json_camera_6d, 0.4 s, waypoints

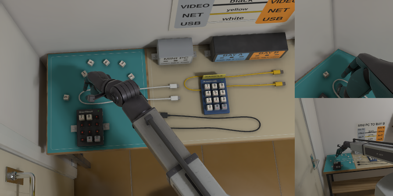R -207 -18 1315, -48 47 74, -31 -88 36, 3, tips 16 32 121, 16 64 122, 6 36 85, -9 31 77, -18 32 69. Base. Camera 1340, 1 -28 -96
{"arm": {"position": [-0.207, -0.018, 1.315], "rotation": [-0.824, 0.055, -0.563, -0.305, -0.881, 0.361], "gripper": 0.003, "thumb": [0.016, 0.032, 0.121], "index": [0.016, 0.064, 0.122], "middle": [0.006, 0.036, 0.085], "ring": [-0.009, 0.031, 0.077], "little": [-0.018, 0.032, 0.069]}, "base": [0.000, 0.000, 0.000]}

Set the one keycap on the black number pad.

{"arm": {"position": [-0.214, -0.121, 1.372], "rotation": [-0.720, 0.389, -0.575, -0.596, -0.771, 0.226], "gripper": 0.009, "thumb": [0.015, 0.027, 0.122], "index": [0.015, 0.069, 0.123], "middle": [0.006, 0.036, 0.087], "ring": [-0.009, 0.032, 0.078], "little": [-0.017, 0.032, 0.071]}, "base": [0.000, 0.000, 0.000]}
